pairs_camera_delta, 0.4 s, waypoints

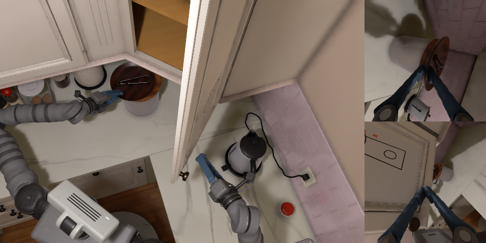R 65 126 1171, -48 -65 59, 52 32 79, 0. L -287 -123 1571, 56 -34 75, 41 -67 -61, 4. Camera 1642, 6 -39 -92

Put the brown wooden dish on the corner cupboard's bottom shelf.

R: position x=+0 y=+0 z=+0 rotation rx=-0.5 ry=+0.0 rz=-0.1 | L: position x=-7 y=+0 z=-18 rotation rx=+0.2 ry=+0.0 rz=+0.0 grip=-4
